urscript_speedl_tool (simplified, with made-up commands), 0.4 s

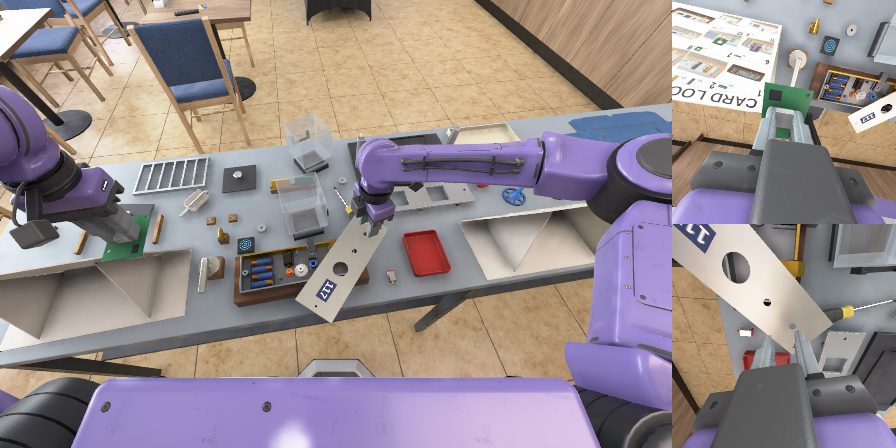R 80 544 344, 0 100 0, -41 1 91, 30. L -359 377 226, 0 100 1, 98 0 19, 23. Base. Head 0 57. Camera 682, 0 84 54, 100 0 0

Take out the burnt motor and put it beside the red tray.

right: speedl(in_tool([0.221, 0.064, 0.028, 0.00, 0.00, -1.45]), a=5)
right: rq_move(164)
left: speedl(in_tool([0.000, 0.000, 0.000, 0.00, 0.00, 0.00]), a=5)
left: rq_move(255)
set_base([0.000, 0.000, 0.000])
set_head([0.00, 0.00])
